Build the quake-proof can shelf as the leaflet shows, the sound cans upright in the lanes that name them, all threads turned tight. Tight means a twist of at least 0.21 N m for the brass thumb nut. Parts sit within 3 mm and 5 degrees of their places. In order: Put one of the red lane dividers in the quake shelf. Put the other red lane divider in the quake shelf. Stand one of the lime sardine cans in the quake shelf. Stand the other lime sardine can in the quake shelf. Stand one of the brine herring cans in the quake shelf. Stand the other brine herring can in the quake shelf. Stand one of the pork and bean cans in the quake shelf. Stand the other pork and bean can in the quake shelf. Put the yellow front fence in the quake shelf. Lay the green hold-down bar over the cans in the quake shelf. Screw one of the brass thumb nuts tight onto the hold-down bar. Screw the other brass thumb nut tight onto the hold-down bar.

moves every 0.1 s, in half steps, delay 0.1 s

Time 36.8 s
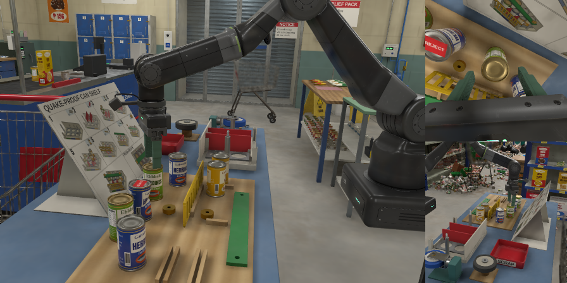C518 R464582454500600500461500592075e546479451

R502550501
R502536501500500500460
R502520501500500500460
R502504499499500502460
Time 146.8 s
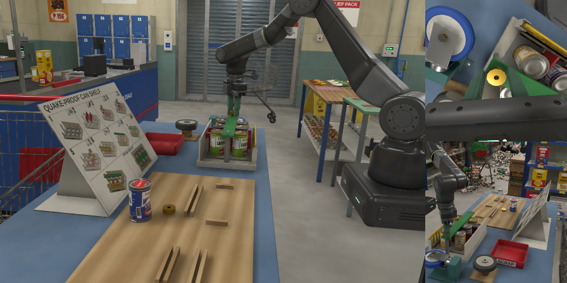C518 R524575584499600500564500423039e572471518

R501498498500388500500
R501498498500390500500
R502498499500390500500
R501498498500388500500
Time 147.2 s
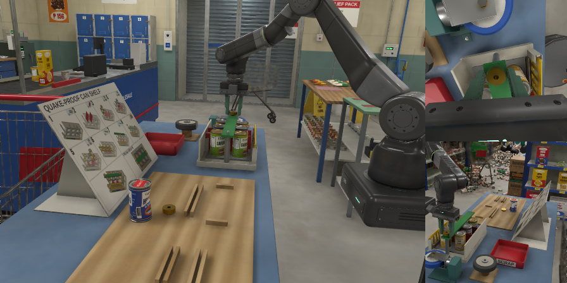C518 R524575584500600500600500507039e572471518

R501498498500388500500
R501498498500388500500
R501498498502388501500
R501498498502390501500
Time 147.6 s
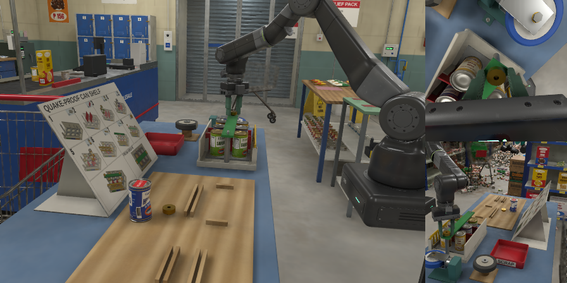C518 R524575584500600500568500573039e572471518

R503498497500390500500
R501498498500388500500
R502498499500388500500
R501498498502388499500
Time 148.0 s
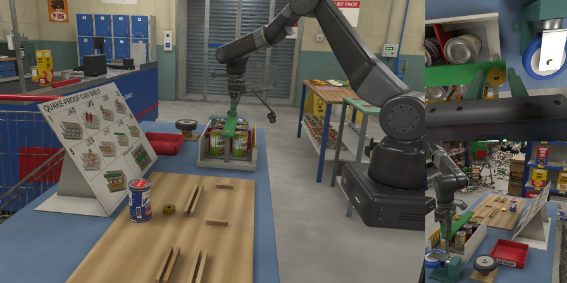C518 R524575584499600500491500600039e572471518

R501498498502390499500
R501496498500390500500
R504498499500388500500
R504498499500388500500
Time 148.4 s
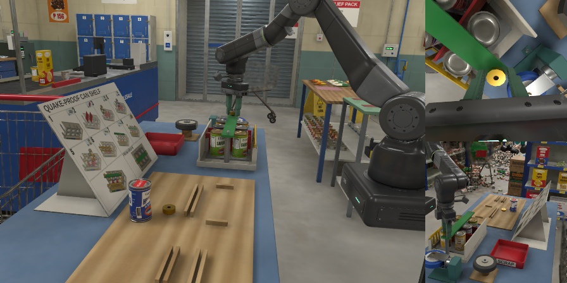C518 R524575584500600500420500560039e572471518

R501498498500388500500
R501498498501388502500
R501498498501392502461
R501498498502428499500
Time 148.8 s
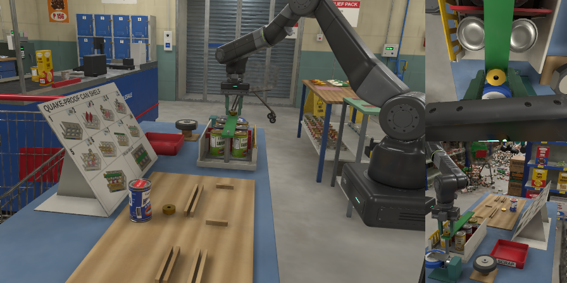C518 R524575584500600500402500479039e572471518

R501498498502472499500
R501498498500494500500
hold
hold
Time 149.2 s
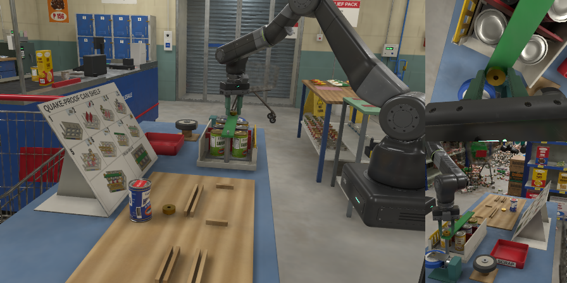C518 R524575584500600500409500458039e572471518

hold
hold
R501498498500504500500
R501498498500538500500
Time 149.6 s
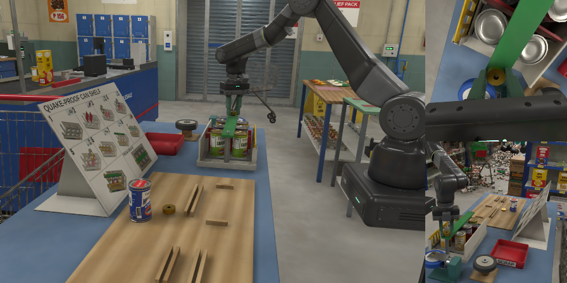C518 R524575584500600500409500458031e572471518

R501498498500582500500
R501498498500606500500
R501498498500610500500
R501498498500612500500
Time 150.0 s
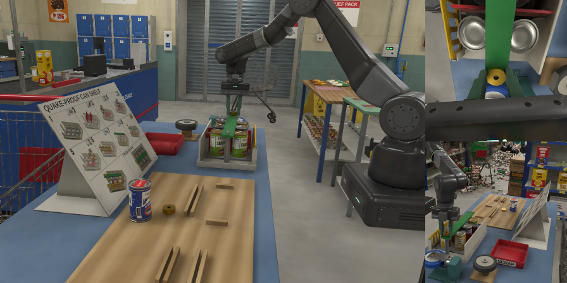C518 R524575584500600500402500519031e572471518

R501498498500612500500
R501498498500612500500
R501498498500612500500
R501498498500612500500
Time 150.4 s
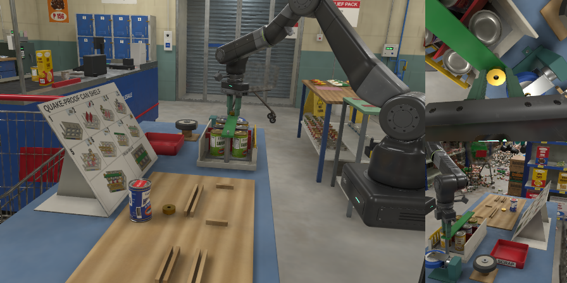C518 R524575584500600500449500586031e572471518

R501498498500610500500
R501498498500610500500
R501498498500612500500
R501498498500612500500
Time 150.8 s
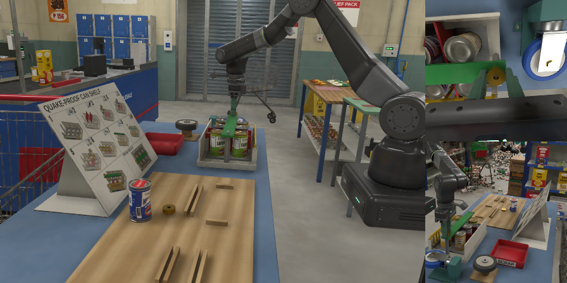C518 R524575584500600500530500595031e572471518

R501498498500612500500
R501498498500612500500
R501498498500612500500
R501498498500612500500
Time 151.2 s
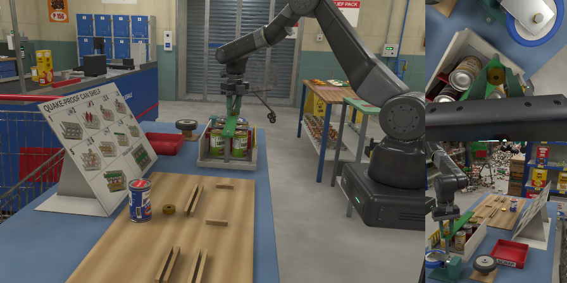C518 R524575584500600500591500540031e572471518

R501498498500610500500
R501498498500610500500
R501498498500612500500
R501498498500612500500
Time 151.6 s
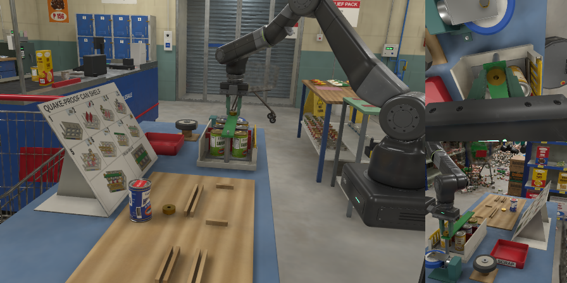C518 R524575584500600500591500459031e572471518

R501498498500612500500
R501498498500612500500
R501498498500612500500
R501498498500612500500
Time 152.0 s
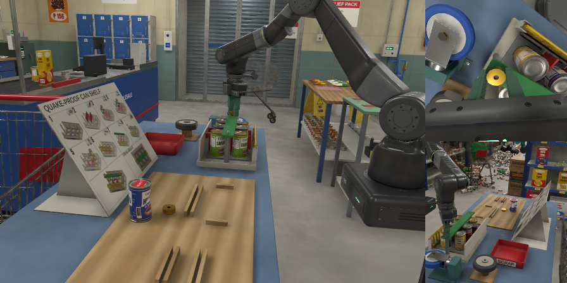C518 R524575584500600500529500404031e572471518

R501498498500608500500
R501498498500572500500
R501498498500530500500
hold
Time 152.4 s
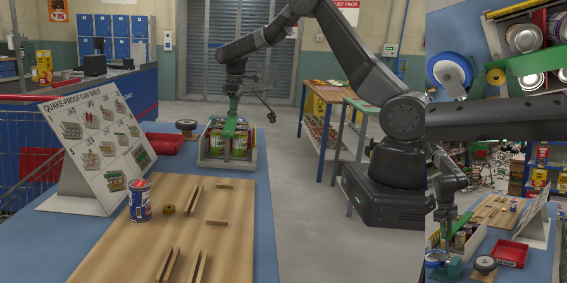C518 R524575584500600500466500406031e572471518

hold
R501498498500498500510
R501498498501498502508
hold
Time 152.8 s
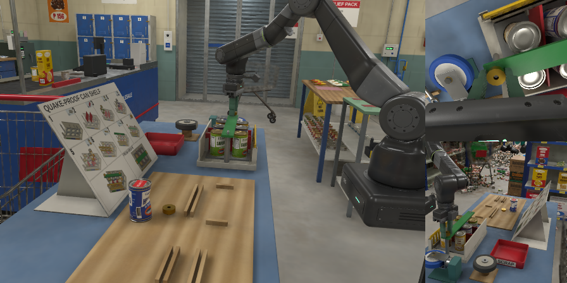C518 R524575584500600500466500406031e572471518

R501498498500500500500
hold
hold
hold
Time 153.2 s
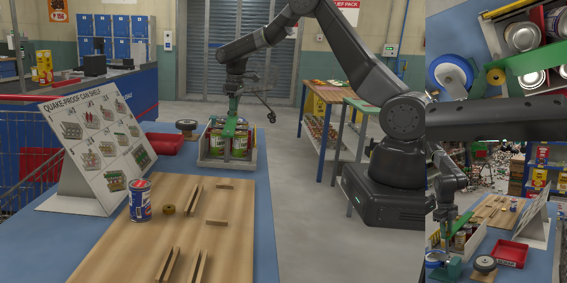C518 R524575584500600500466500406039e572471518

hold
R504498499500498500500
R504498499500462500500
R501498498500418500500
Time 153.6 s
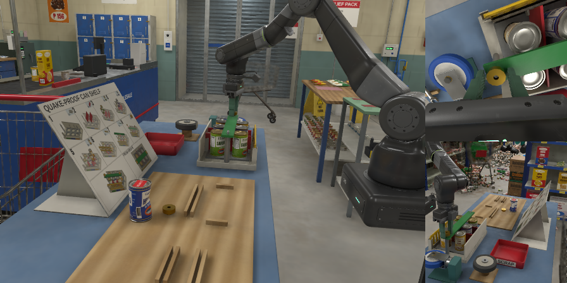C518 R524575584500600500477500403039e572471518

R501498498500394500500
R501498498500390500500
R501498498500390500500
R501498498500388500500
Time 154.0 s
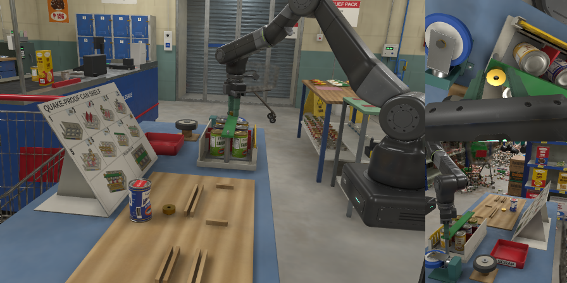C518 R524575584500600500555500416039e572472518

R501498498501388502500
R501498498501388502500
R501496498500388500500
R501498498502388499500
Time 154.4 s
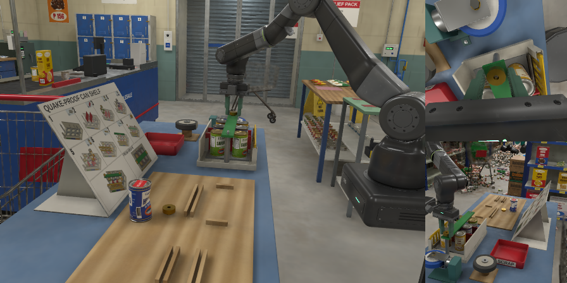C518 R524575584500600500599500486039e572471518

R502498499502390499500
R504498499500390500500
R501498498500388500500
R501498498500388500500
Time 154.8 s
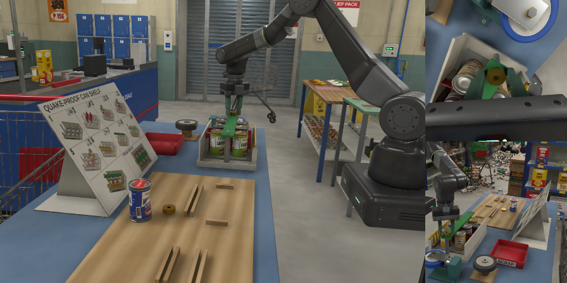C518 R524575584500600500576500565039e572471518

R501498498500388500500
R501498498500390500500
R501498498502390499500
R501498498502388499500
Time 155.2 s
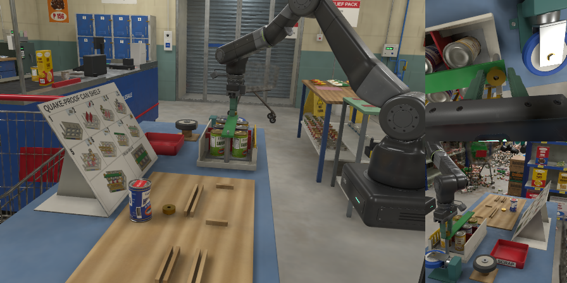C518 R524575584500600500502500600039e572471518

R503498497500388500500
R504498499500388500500
R502498499501388502500
R501496498501390502500
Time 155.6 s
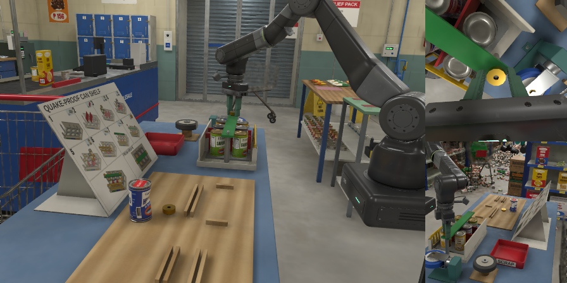C518 R524575584500600500426500567039e572471518

R501496498500390500500
R501498498502388499500
R501500498502388499500
R501498498500392500461
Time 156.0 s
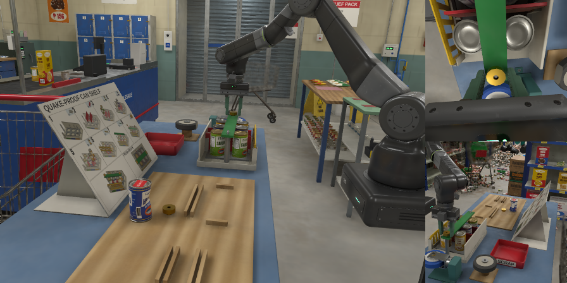C518 R524575584500600500401500490039e572471518

R501498498500426500500
hold
hold
R501496498500500500500
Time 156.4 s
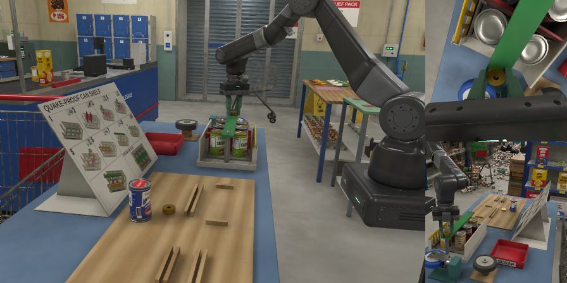C518 R524575584500600500409500458031e572471518

hold
R501496498501502502500
R501498498501536502500
R501498498500580500500
R501498498500602500500
R501498498500608500500
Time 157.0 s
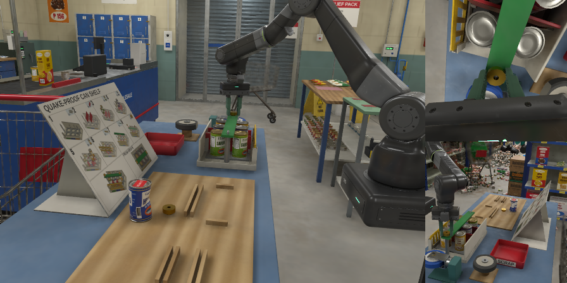C518 R524575584500600500400500496031e572471518

R501498498500608500500
R501498498500608500500
R501498498500608500500
R501498498500608500500
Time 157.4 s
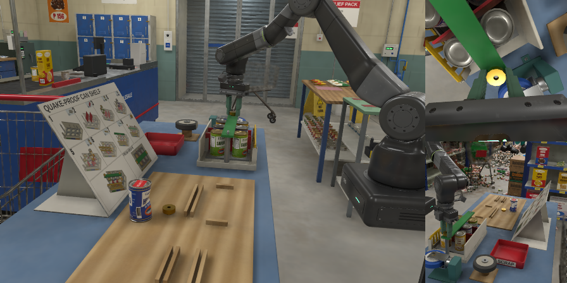C518 R524575584500600500429500570031e572471518

R501498498501608502500
R501498498501608502500
R501498498500606500500
R501498498500606500500
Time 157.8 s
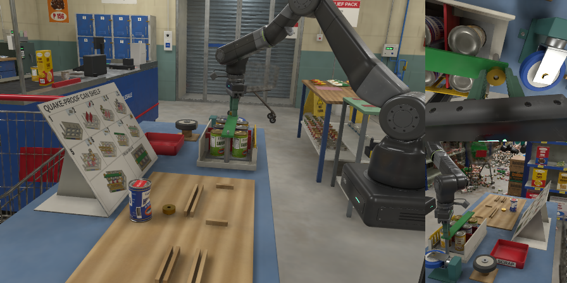C518 R524575584500600500503500600031e572471518

R501498498500608500500
R501498498500608500500
R501496498501608502500
R501496498501608502500
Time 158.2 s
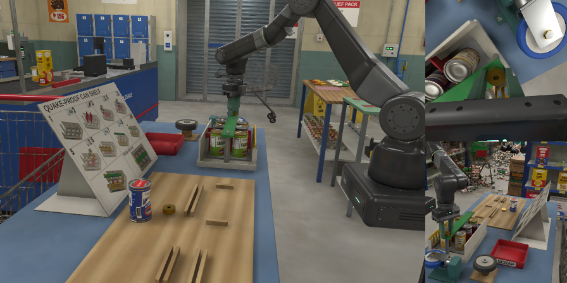C518 R524575584500600500574500567031e572471518

R501496498498608501500
R501496498498608501500
R501496498501608502500
R501498498500608500500
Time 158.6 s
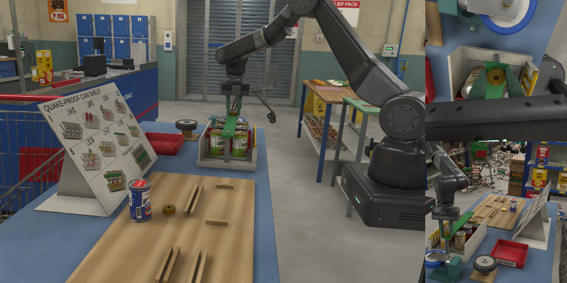C518 R524575584500600500600500491031e572471518

R501498498500608500500
R501498498500608500500
R501498498500608500500
R501498498500606500500
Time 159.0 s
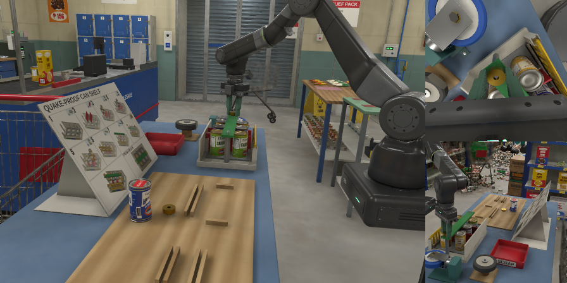C518 R524575584500600500562500422032e572472518

R501498498500572500500
R501498498500528500500
hold
hold
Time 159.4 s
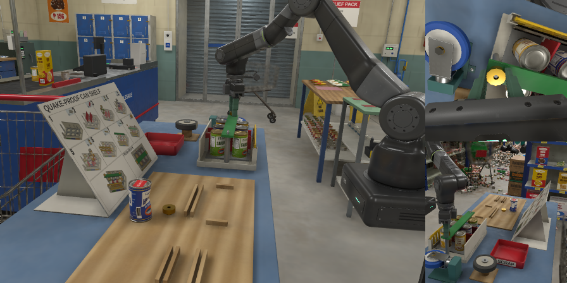C518 R524575584500600500524500403029e572472518

R504498499500524500500
R504498499500542500500
R501498498500532500500
R501498498500514500500
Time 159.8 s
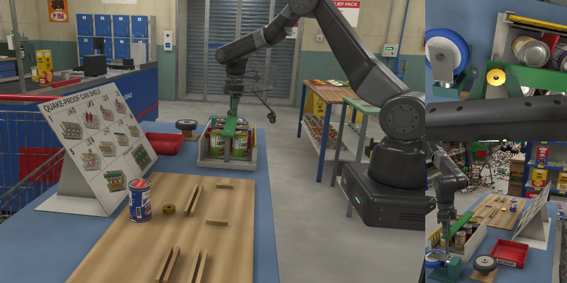C518 R524575584500600500507500400030e572472518

hold
hold
R501498498500504500515
hold
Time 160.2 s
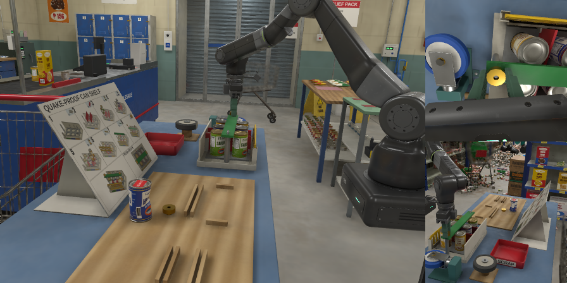C518 R524575584500600500505500400030e572472518

hold
hold
hold
hold
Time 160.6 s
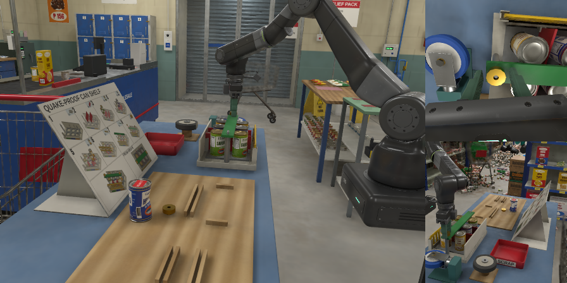C518 R524576584500600500504500400045e572472518

R501486498
R501466498
R498450486502498501500
R492446465500496500500
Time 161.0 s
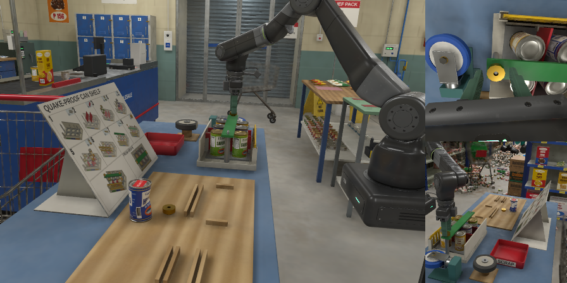C518 R523570583500600500504500400045e573469516

R483456436500492500505
R472476406500488500500
R466492383500484500500
R464506377500484500500
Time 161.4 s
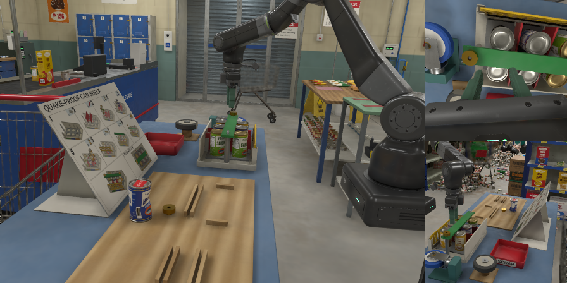C518 R518564564500600500513500401046e574462504

R464512377500484500500
R464514377500484500500
R464514377500484500500
R464514377498484501500
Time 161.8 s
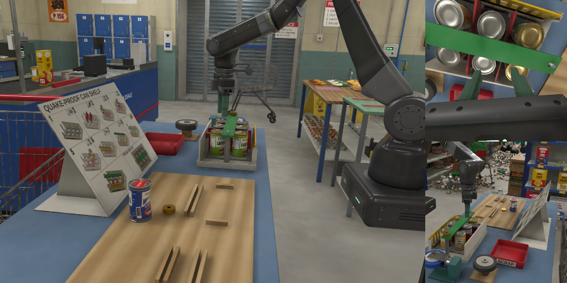C518 R509567537500600501525501403050e572458491

R464514377498484501500
R464516377500484500500
R464516377500484500500
R464514377498484501500
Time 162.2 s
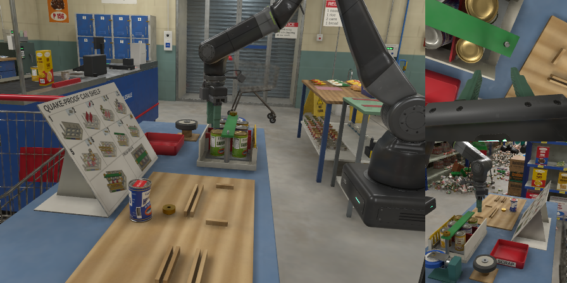C518 R501571510500600501536501407050e569457478

R464514379498484501500
R464514379498484501500
R464514379499484502500
R462514380501484502500
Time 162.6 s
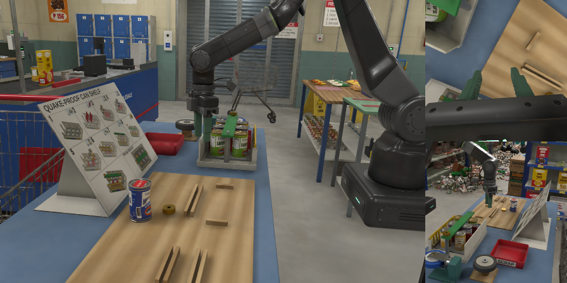C518 R493574483500600500548500412050e565459466

R464516379500484500500
R464516379498484501500
R462516380498484501500
R462518380498484501500
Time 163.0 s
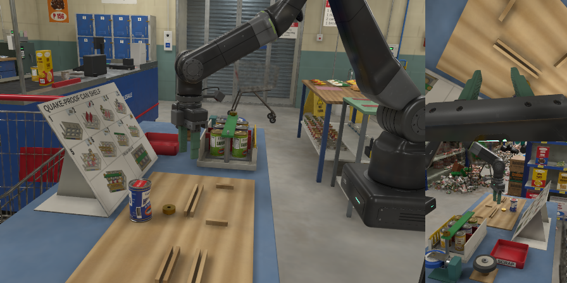C518 R485578456500600500558500419050e560465453

R467526387500484500500
R469534396500486500500
R477540423498490501500
R490542459
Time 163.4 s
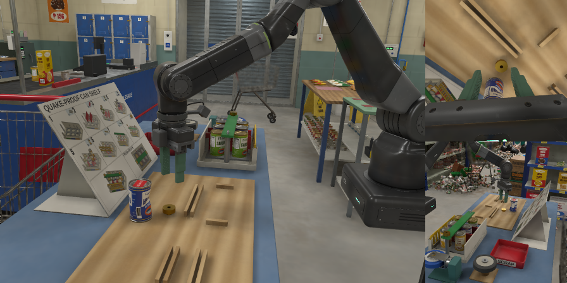C518 R478585434500600501566500425050e553473441

R498530486499498502500
hold
R503500503
hold
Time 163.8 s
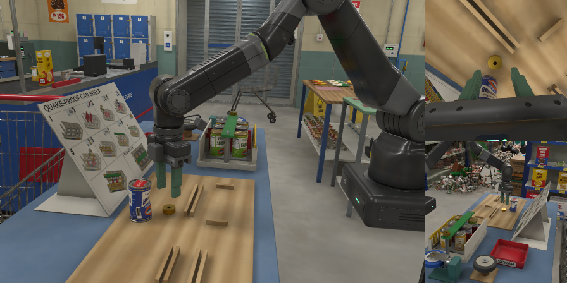C518 R477590432499600500567501426050e552476439

hold
R501498502
R501500502
R502514501
R503528503
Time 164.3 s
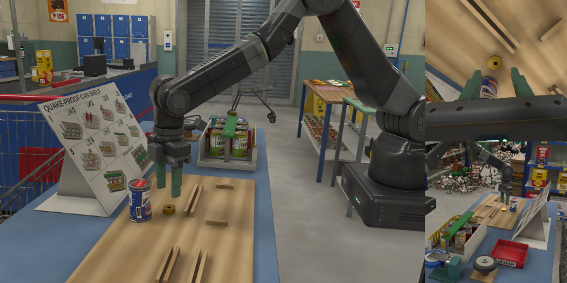C518 R477591432499600500567500426050e551476439

R503544503
R503550503
R502544501
R501532502500500500460
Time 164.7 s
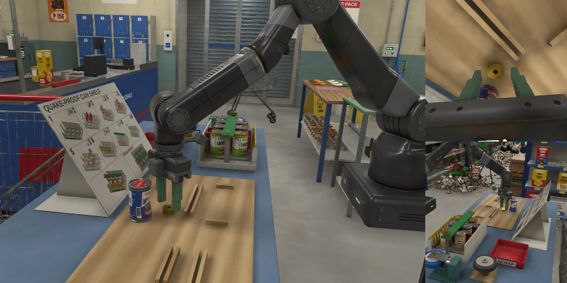C518 R477602432500600500567500426050e548481438

R502516501500500500460
R502504501500500500460
R502498501500500500460
R501498502500500500470
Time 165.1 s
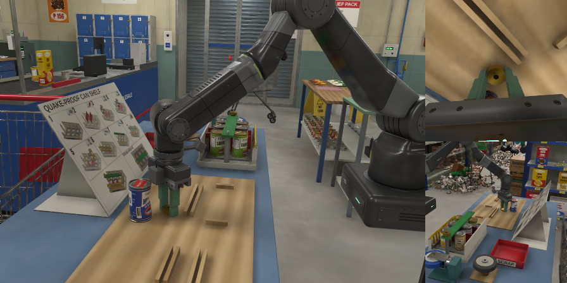C518 R477604432500600500567500426029e546483438

hold
hold
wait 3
R504498505
hold
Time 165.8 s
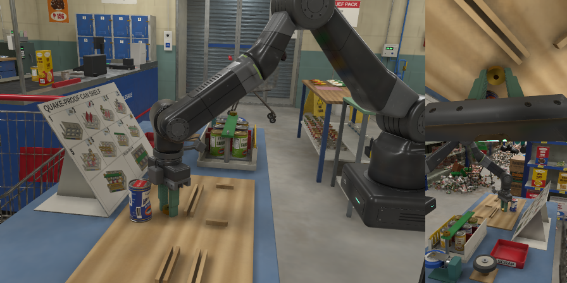C518 R477604433500600500567500426029e546483438

hold
hold
R503480503500498500500
R504462507500492500500
R511454522500474500500
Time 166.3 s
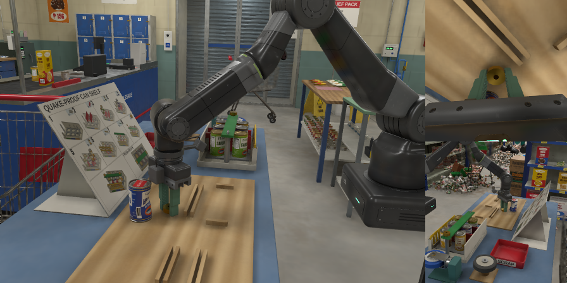C518 R477601433500600500568500427029e548480439

R519456536500452500500
R525460551500432500500
R531464562500418500500
R532468568500412500500
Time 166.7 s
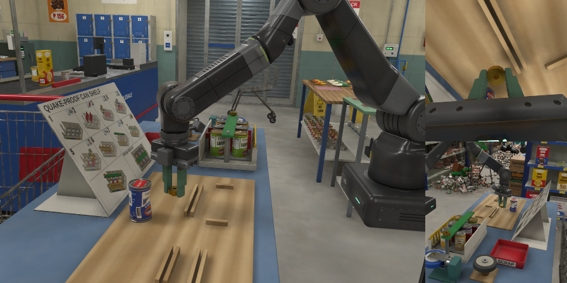C518 R482592442500600500592500460029e553472445

R534468567500410500500
R534468565499410498500
R532468566502410499500
R532468568502410499500
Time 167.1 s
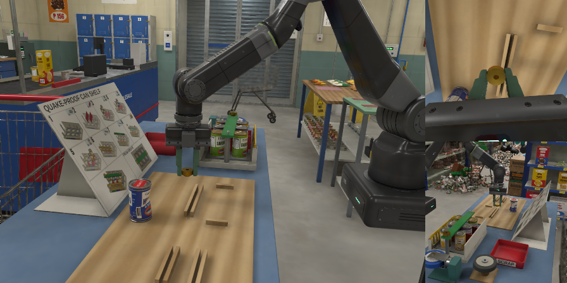C518 R488585457500600500596500526029e559465453

R534466567500410500500
R534468565500410500500
R534468565502410499500
R532468566502410499500
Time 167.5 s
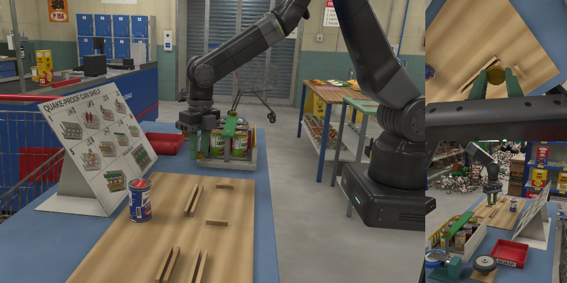C518 R495579471499600500558501581029e566459461

R532468566502410499500
R532468566500410500500
R534468565500410500500
R534468565502410499500
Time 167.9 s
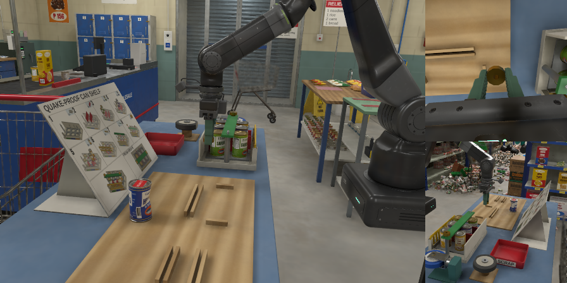C518 R502572486499600499494501600029e573454468

R532468566502410499500
R532468566502410499500
R534468565502410499500
R533468563500410500500
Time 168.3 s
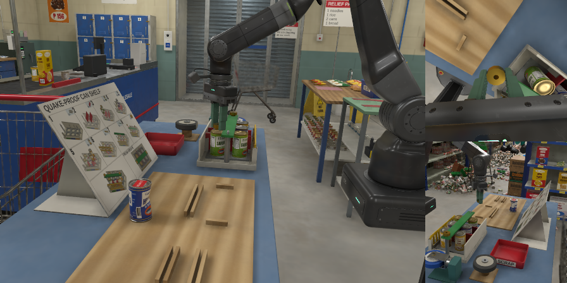C518 R509565500500600500432500573029e579451474

R531470562500414500500
R526480553502426499500
R521490542502442499500
R516502525500464500500
